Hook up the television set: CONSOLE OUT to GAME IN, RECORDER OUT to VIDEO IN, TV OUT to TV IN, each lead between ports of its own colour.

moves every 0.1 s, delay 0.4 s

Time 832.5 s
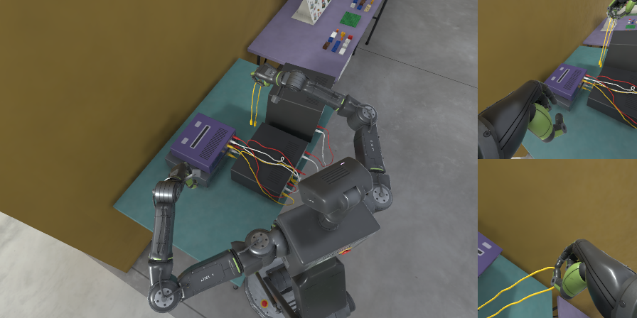C559 R520734483471584546425450542000t518539607i519551608m506545563r490543556l478542551e620724421 L456747368540590516539499408011t518471606i517435607m506457574r490460566l479461560e445735268

hold
hold
hold
hold
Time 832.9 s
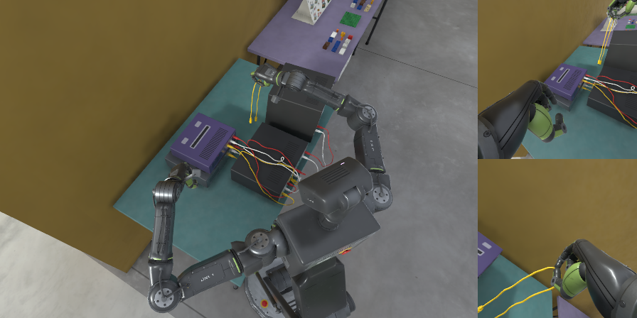C559 R520734483471584546424450542000t518539607i519551608m506545563r490543556l478542551e620724421 L456747368540590516539499408011t518471606i517435607m506457574r490460566l479461560e445735268

hold
hold
hold
hold
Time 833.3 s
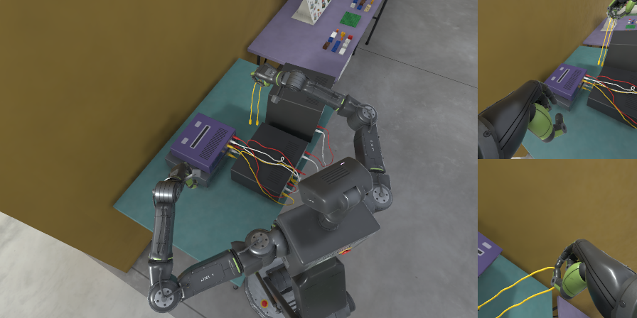C559 R520734483471584546425450542000t518539607i519551608m506545563r490543556l478542551e620724421 L456747368540590516539499408011t518471606i517435608m506457574r490460566l479461560e445735268

hold
hold
hold
hold
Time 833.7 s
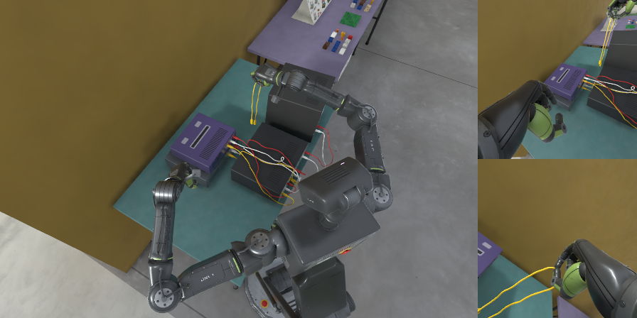C559 R520734483471584546424450542000t518539607i519551608m506545563r490543556l478542551e620724421 L456747368540590516539499408011t518471606i517435607m506457574r490460566l479461560e445735268

hold
hold
hold
hold
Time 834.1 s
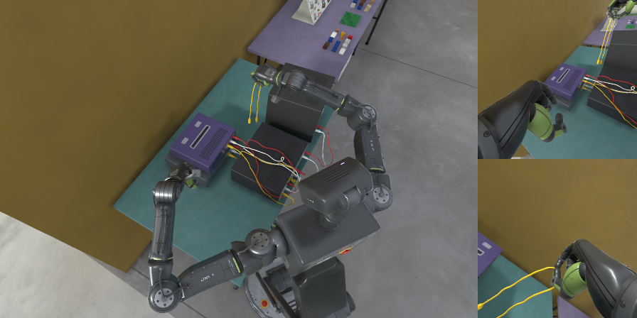C559 R520734483471584546425450542000t518539607i519551608m506545563r490543556l478542551e620724421 L456747368540590516539499408011t518471606i517435607m506457574r490460566l479461560e445735268

hold
hold
hold
hold
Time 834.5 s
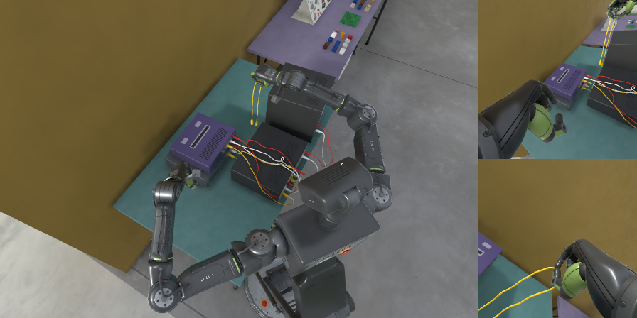C559 R520734483471584546425450542000t518539607i519551608m506545563r490543556l478542551e620724421 L456747368540590516539499408011t518471606i517435607m506457574r490460566l479461560e445735268

hold
hold
hold
hold
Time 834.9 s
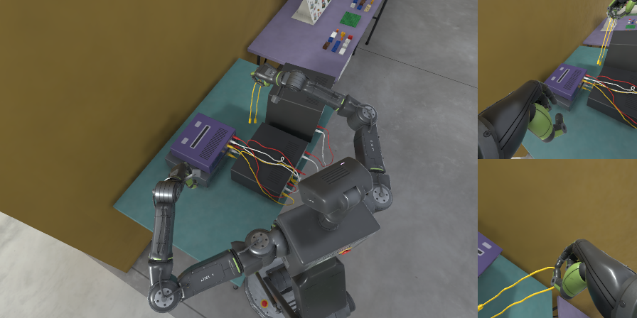C559 R520734483471584546425450542000t518539607i519551608m506545563r490543556l478542551e620724421 L456747368540590516539499408011t518471606i517435607m506457574r490460566l479461560e445735268

hold
hold
hold
hold
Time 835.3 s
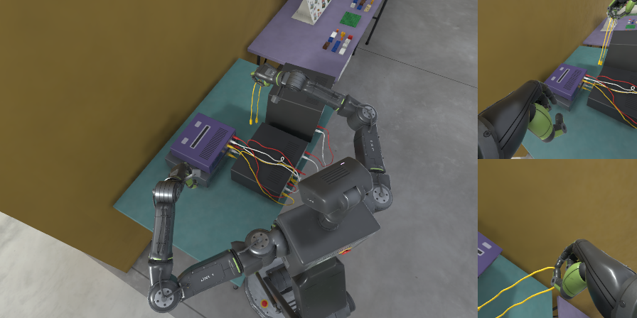C559 R520734483471584546425450542000t518539607i519551608m506545563r490543556l478542551e620724421 L456747368540590516539499408011t518471606i517435607m506457574r490460566l479461560e445735268

hold
hold
hold
hold
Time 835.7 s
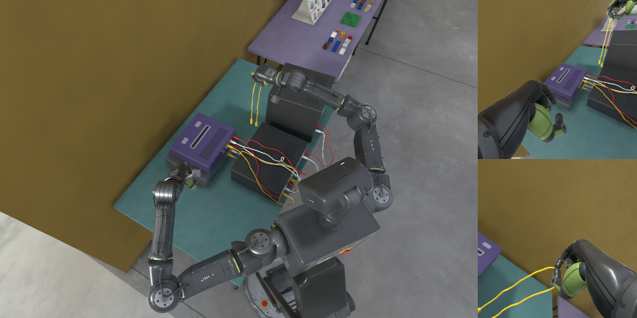C559 R520734483471584546425450542000t518539607i519551608m506545563r490543556l478542551e620724421 L456747368540590516539499408011t518471606i517435607m506457574r490460566l479461560e445735268

hold
hold
hold
hold
